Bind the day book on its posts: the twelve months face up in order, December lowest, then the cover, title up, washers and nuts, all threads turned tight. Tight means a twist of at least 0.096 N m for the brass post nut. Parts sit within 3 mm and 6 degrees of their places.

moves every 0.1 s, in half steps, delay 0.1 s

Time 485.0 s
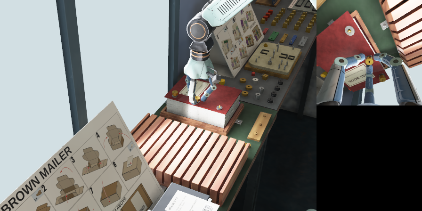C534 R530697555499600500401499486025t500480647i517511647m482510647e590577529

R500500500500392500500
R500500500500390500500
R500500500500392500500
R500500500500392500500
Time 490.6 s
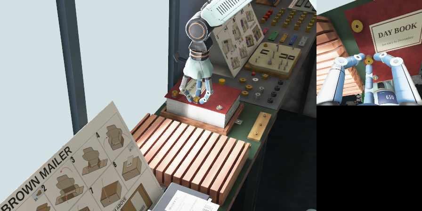C534 R530697556500600500592500539025t500480647i518511647m482510647e590578529

R501500499500392500500
R500500500500392500500
R500502500500392500500
R500502500500392500500
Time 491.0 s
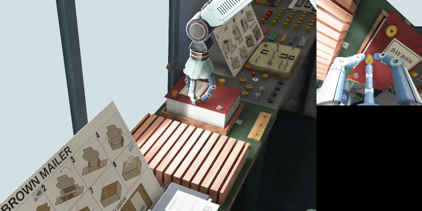C534 R530697555500600500534500594025t500480647i518511647m482510647e590577528

R500500500499392501500
R500500500499392501500
R500500500500392500500
R500500500500392500500
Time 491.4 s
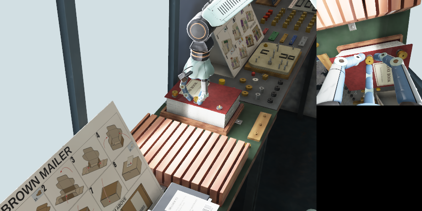C534 R530697555499600500454500589025t500480647i518511647m482510647e591577528

R500500500500394500500
R500500500500392500500
R500500500500392500500
R499500501500392500500
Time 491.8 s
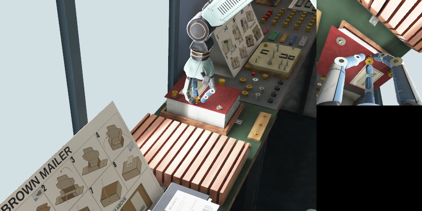C534 R530697555499600499404499527025t500480647i518511647m482510647e591577529

R499500501500392500500
R500500500500392500500
R500500500500392500500
R500500500501392501500
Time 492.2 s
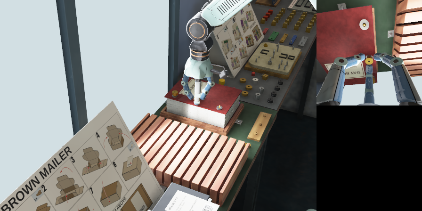C534 R530697555499600499415499448025t500480647i518511647m482510647e590577529

R500500500501390501500
R500500500500392500500
R500500500500392500500
R500500500500392500500
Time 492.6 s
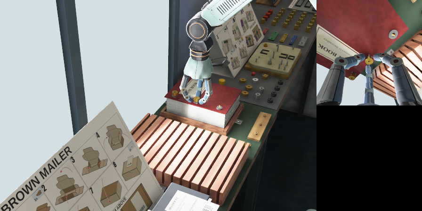C534 R530697555499600499481499402025t500480647i518511647m482510647e590578529

R500498500500392500500
R500500500500392500500
R500500500501398501500t500506500i495497500m505497500
R500500500501422501500
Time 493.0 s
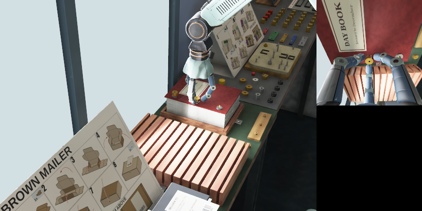C534 R530697555500600499558499419025t500480647i518510647m482510647e590578529

R500498500500452500500t500506499i494497499m505497499
R500498500500476500500t500501499i494496499m506497499
Rt500506498i494496497m507497497
Rt500512494i487491492m514493492
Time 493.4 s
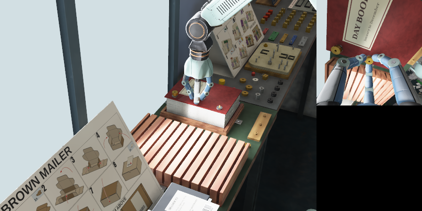C534 R530696555500600499581500442016t500484647i513509648m486508648e590577529

R500500500t500518491i480487486m521489486
R500500500500506500500i480487486m521489486
R500500500500538500500
R500498500500572500500
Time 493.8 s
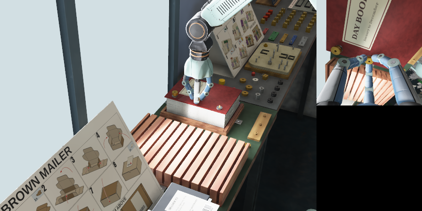C534 R530697555500600499573500432013t500485647i513507647m487508646e590578529

R500498500500586500500
R500500500500590500500m519488487
R501498501500588500500
R501498501499590499500
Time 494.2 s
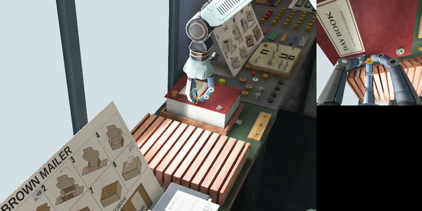C534 R530697555499600499524500403013t500485647i513507647m488508646e590578529

R500498500499590499500
R501498499500584500500
R501498499500560500500i478490486m518487488
R500498500500534500500
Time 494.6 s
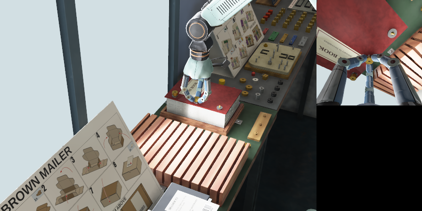C534 R530697555499600499461499408013t500485647i513507647m488508646e590577529

R500498500500522500500
R500498500500520500500
R500498500500520500500
R500498500500520500500
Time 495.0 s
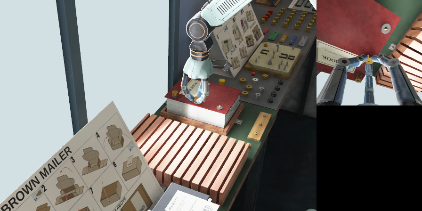C534 R530697555499600499445499416013t500485647i513508647m487507646e590578529

R500498500500520500500i480488486
R500498500500520500500
R500498500500520500500
R500498500500520500500
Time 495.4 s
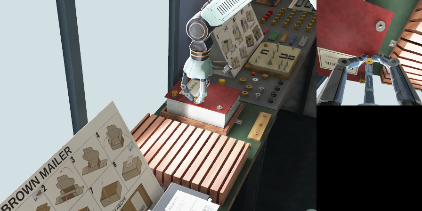C534 R530697555499600499433499426013t500485647i513507647m487507646e590578529

R500498500500520500500
R500498500500520500500
R500498500500520500500
R500498500500520500500
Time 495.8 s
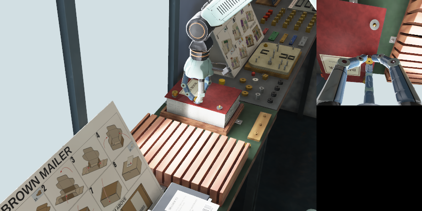C534 R530697555499600499422499437013t500485647i513507647m487507646e590578529

R500498500500520500500
R500498500500520500500
R500498500500520500500
R500498500500522500500
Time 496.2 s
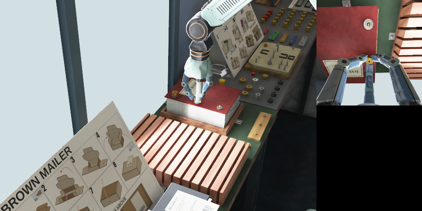C534 R530697556499600499414499450013t500485647i513507647m488508646e590578529

R500498500500522500500
R501498499500520500500
R501498499499514501500i478491487m517485488
R500498500499508501500
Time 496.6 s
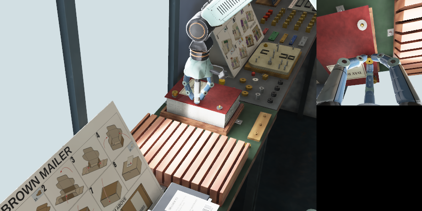C534 R530697556499600499407499463013t500485647i514506647m488509646e590577529

R500498500500508500500
R500498500500508500500
R500498500500506500500i477492487
R501498499500506500500
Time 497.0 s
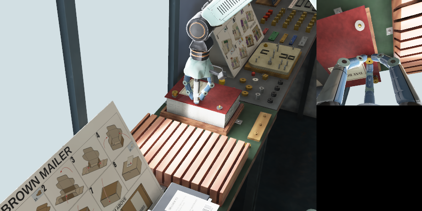C534 R530697556499600499405499468013t500485647i514506647m488508646e590577529

R501498499500508500500m516484487
R500498500500508500500
R500498500500508500500
R500498500500508500500
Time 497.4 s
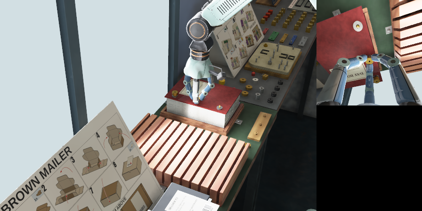C534 R530697556499600499403499474013t500485647i514506647m488508646e590577529

R500498500500508500500
R500498500501506501500i477493486m516483487
R500498500501506501500
R500498500500508500500
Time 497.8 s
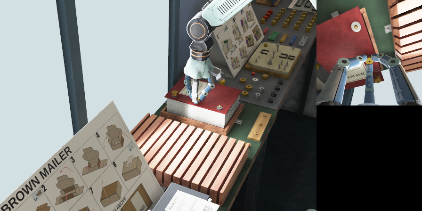C534 R530697556499600500403498478013t500485647i514506647m488508646e591577529

R500500500500498500500
hold
hold
hold
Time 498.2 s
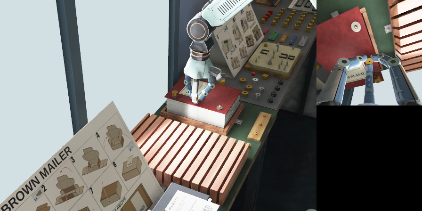C534 R530697556499600500403499477013t500485647i513507647m487507646e591577529

hold
R500500500500484500500t500511495i485495492m511490493
R500500500500466500500t500503499i496499499m503497499
R500500500500452500500t500498500i501500500m499501500
R500500500500438500500t500496500i504501500m498502500
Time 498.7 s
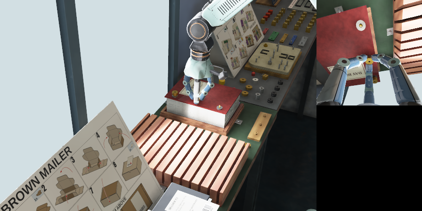C534 R530697555499600499408499460015t500485647i513508647m486507647e590577529

R500500500500420500500t500494499i506502499m495504499
R500498500500410500500t500491499i509504499m492506499
R500488500500440500500t500493500i506504500m493504500
R501478499500478500500t500501500i500501500m500500501
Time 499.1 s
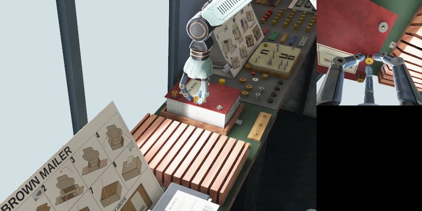C534 R530696555499600499445499417030t500477646i520511646m480511646e591577529

R513478488
R528482475m503498500
R543490462500500500500t500501500i498499500
R555496451500498500500
